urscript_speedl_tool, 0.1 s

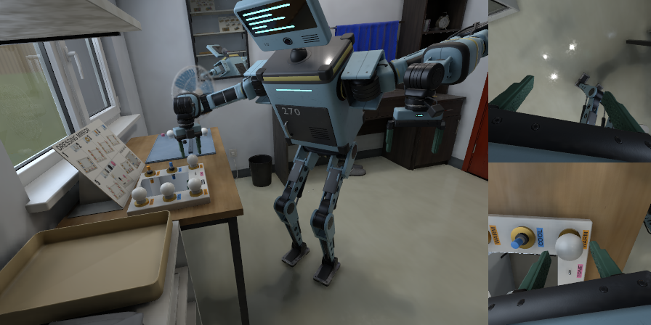R -267 373 1049, -1 100 0, 88 1 48, 63. L 482 302 725, 1 100 0, -95 1 32, 110. Base. Camera 474, -3 39 92, 100 9 0

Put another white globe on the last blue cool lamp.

speedl(in_tool([0.134, 0.068, -0.166, 0.01, 0.00, -0.45]), a=5) # right
rq_move(108) # right
speedl(in_tool([0.000, 0.000, 0.000, 0.00, 0.00, 0.00]), a=5) # left
rq_move(0) # left
set_base([0.000, 0.000, 0.00])
